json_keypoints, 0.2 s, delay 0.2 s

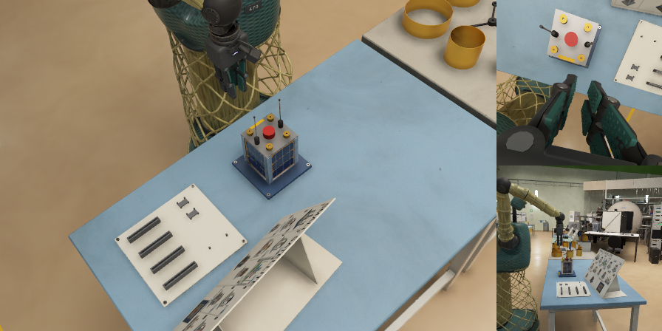R 555 -246 1184, 0 0 -100, 18 -98 0, 19. Base. Camera 1339 -561 2056, -53 22 -82, 49 87 -8
{"arm": {"points": [554.8, -245.7, 1304.5, 551.2, -226.5, 1184.5, 558.2, -265.1, 1184.5]}, "base": [0.0, 0.0, 0.000]}

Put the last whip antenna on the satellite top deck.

{"done": true}
